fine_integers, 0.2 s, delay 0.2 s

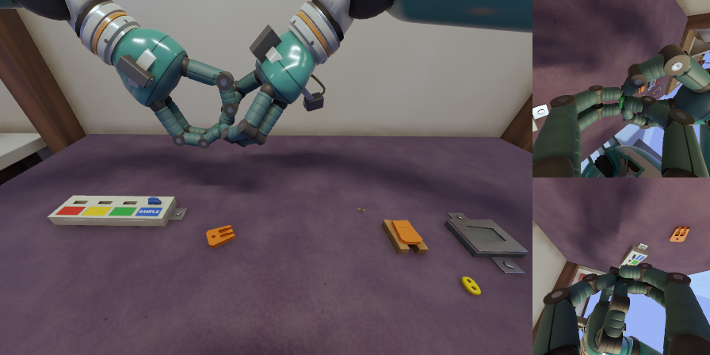R 478 60 120, -1 71 -71, -93 -26 -25, 8, tips 0 -15 129, 12 5 130, -12 15 131. L 475 59 121, -1 -72 -70, 1 -70 72, 1, tips 0 11 129, 12 -7 131, -12 -8 130. Base. Head 0 36. Camera 195 0 240, 81 0 -59, 0 -100 0
47789,5985,12018,-20139,13725,5755,811,0,-1511,12925,1152,550,12977,-1151,1471,13115,47487,5878,12106,23448,3,-196,127,0,1075,12918,1152,-748,13086,-1151,-776,13010,0,0,0,8,6287

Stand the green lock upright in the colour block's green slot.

47835,5958,11982,-20142,13728,5763,0,0,-1282,12824,1151,450,12977,-1151,1010,12904,47479,5886,12097,23450,0,-194,0,0,769,12730,1151,-405,12889,-1152,-634,12934,-557,6337,18,-1,6261
